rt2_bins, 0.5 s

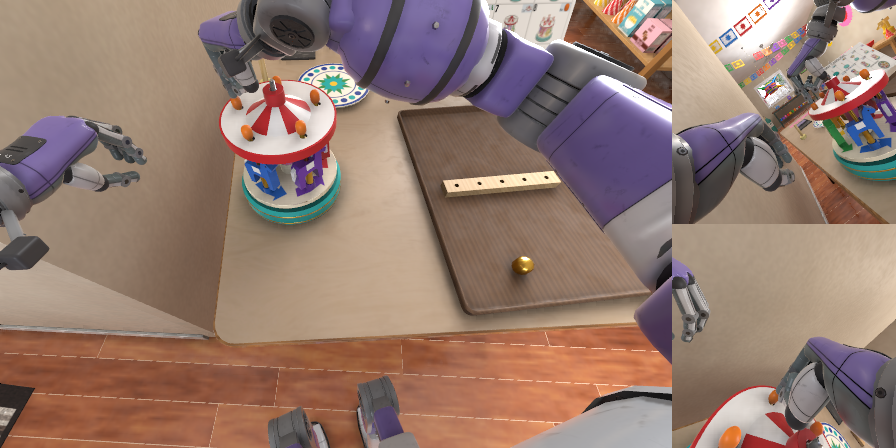R 602 7 945, 26 15 -95, 82 48 30, 0, tips 21 44 80, 17 48 125, 6 43 75, -10 40 66. L 526 175 908, 43 -24 -87, -76 42 -50, 10, tips 15 -34 125, 21 -60 126, 4 -59 125, -12 -60 122. Base. Head -18 59. Camera 174 -21 1205, 48 -16 -86, -31 -95 0

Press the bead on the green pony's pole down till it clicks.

0 116 125 144 128 128 128 255 128 128 128 128 128 128 128 128 128 128 128 128 128 128 128 128 128 128 227 128 128 128 128 128 128 128 128 128 128 128 128 128 128 128 128 128
